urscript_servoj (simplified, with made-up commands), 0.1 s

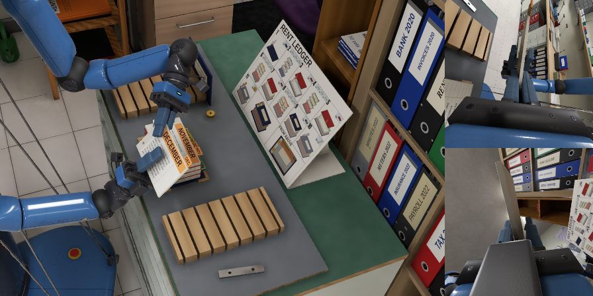R joints -26 -13 83 10 65 80, 451 -75 235, 70 16 69, 66 21 -72, 28. L joints -5 12 104 69 -110 164, 443 -10 246, -23 -86 -46, -66 -21 72, 9. Torso joints 803. Base. Camera 532 -982 1309, 5 66 -75, 100 -1 5
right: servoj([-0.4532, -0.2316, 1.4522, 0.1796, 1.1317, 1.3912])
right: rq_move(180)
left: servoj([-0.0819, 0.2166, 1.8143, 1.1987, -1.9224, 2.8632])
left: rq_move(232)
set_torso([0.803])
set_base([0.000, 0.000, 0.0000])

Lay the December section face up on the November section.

right: servoj([-0.4523, -0.2310, 1.4502, 0.1788, 1.1325, 1.3923])
right: rq_move(255)
left: servoj([-0.0813, 0.2167, 1.8125, 1.2004, -1.9212, 2.8616])
left: rq_move(255)
set_base([0.000, 0.000, -0.0002])
